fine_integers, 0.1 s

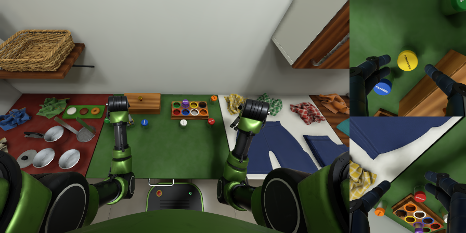R 461 -339 952, 10 0 -99, -76 64 -8, 59, tips 0 -39 146, 12 37 147, -12 37 147. L 517 282 887, 0 0 -100, 86 50 1, 58, tips 0 38 145, 12 -37 146, -12 -37 146. Base. Head 0 57. Camera 102 0 1565, 54 0 -84, 0 -100 0
46060,-33870,95219,-12923,27604,-663,5902,0,-3901,14600,1152,3718,14667,-1151,3704,14684,51740,28197,88714,15651,27209,81,5751,0,3771,14540,1151,-3683,14646,-1152,-3697,14642,0,0,0,14,10020

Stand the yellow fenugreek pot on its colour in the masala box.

46059,-33858,95224,-12923,27605,-659,5967,0,-3878,14598,1152,3679,14645,-1151,3715,14676,51884,28238,86590,15642,27205,82,5793,0,3721,14559,1152,-3672,14649,-1152,-3733,14646,3,-3,0,22,10025
